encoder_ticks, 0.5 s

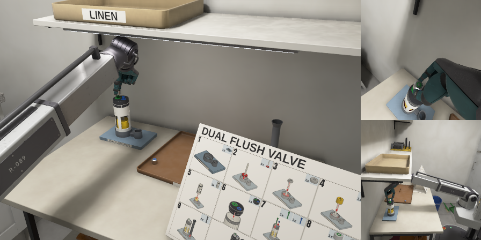R joints -24 104 224 26 -72 -11, 710 407 199, -20 24 -95, 77 64 0, 4, tips 16 29 122, 16 64 122, 7 33 70, -8 29 64, -17 31 57. Torso joints 508. Base. Camera 119 -657 661, 57 69 -44, 76 -65 -1
1778,3237,224,2338,1227,1927,4,16,29,122,16,64,122,7,33,70,-8,29,64,-17,31,57,508,0,0,2048

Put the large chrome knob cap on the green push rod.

1777,3221,220,2341,1242,1921,0,16,40,118,17,53,120,7,33,69,-8,29,62,-17,31,57,508,0,0,2048
